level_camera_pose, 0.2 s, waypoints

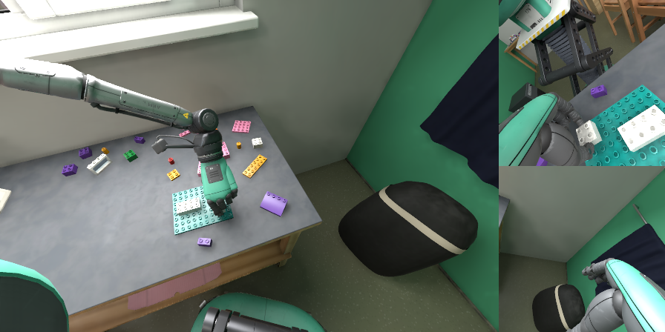R 394 128 143, 0 100 0, 20 0 98, 96, tips 15 -12 123, 21 106 124, 4 106 125, -13 107 122, -28 104 102. L -104 467 233, 0 100 -1, -28 1 96, 15, tips 15 -27 124, 15 -68 125, 7 -45 63, -10 -43 56, -22 -42 51. Base. Head 12 40. Camera 505, -4 79 61, 100 5 0
R598532286500600500520500598096t500500500i500500500m500500500r500500500l500500500 L474617308500600499472501596015t500500500i500500500m500500500r500500500l500500500 B500500500 E500500

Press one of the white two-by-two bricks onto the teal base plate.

L474619308500600500472500596001t501486497i502514496r500500501l501501501
